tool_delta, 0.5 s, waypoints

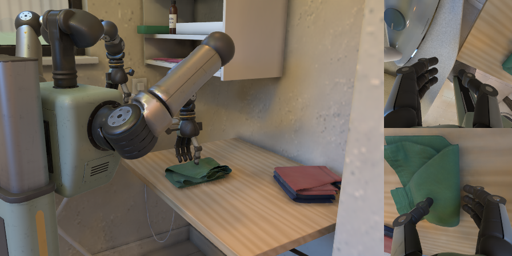R 0 453 1245, 8 99 -14, -52 16 84, 59, tips 0 -40 145, 23 38 147, 0 38 146, -23 38 147. L -295 284 1437, 3 100 3, 79 -1 -61, 40, tips 0 30 145, 23 -28 147, 0 -28 147, -23 -28 147. Camera 499, 0 26 97, 100 -1 0

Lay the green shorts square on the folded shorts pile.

R499509519500500500501t500500500i500500500m500500500r500500500 L500500500500500500501t500500499i500500500r500500500
